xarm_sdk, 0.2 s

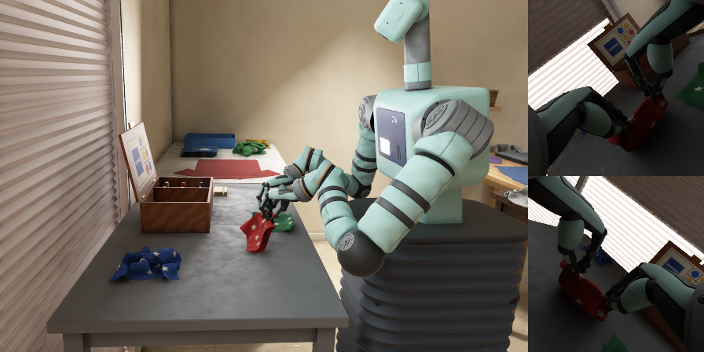R 401 -146 97, 27 24 -93, 93 18 32, 0, tips 12 32 104, 17 43 106, 3 46 104. L 400 -71 97, 26 -24 -93, -93 19 -31, 0, tips 12 -30 105, 19 -40 105, 4 -44 103. Base. Camera 520 1014 478, -9 -97 -24, -100 8 3
right.set_servo_cartesian([400.7, -146.0, 97.4, 161.3, -9.9, 104.3])
right.set_gripper_position(0)
right.move_thumb(11.5, 31.6, 104.2)
right.move_index(17.4, 42.7, 105.7)
right.move_middle(3.4, 45.7, 104.4)
left.set_servo_cartesian([400.3, -71.3, 96.9, -161.5, -10.2, -105.0])
left.set_gripper_position(0)
left.move_thumb(12.2, -30.2, 104.7)
left.move_index(18.5, -40.3, 104.9)
left.move_middle(3.9, -44.1, 103.5)
base.move(0.0, 0.0, 0.0)

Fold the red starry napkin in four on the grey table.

right.set_servo_cartesian([386.5, -146.1, 85.9, 159.6, -9.4, 104.6])
right.move_thumb(14.5, 50.9, 97.0)
right.move_index(16.1, 27.8, 98.9)
right.move_middle(3.7, 42.0, 102.5)
left.set_servo_cartesian([385.9, -71.5, 85.4, -159.6, -9.7, -105.4])
left.move_thumb(14.5, -51.1, 96.1)
left.move_index(15.7, -26.4, 98.3)
left.move_middle(3.9, -41.7, 102.3)
base.move(-0.1, -0.1, 0.0)
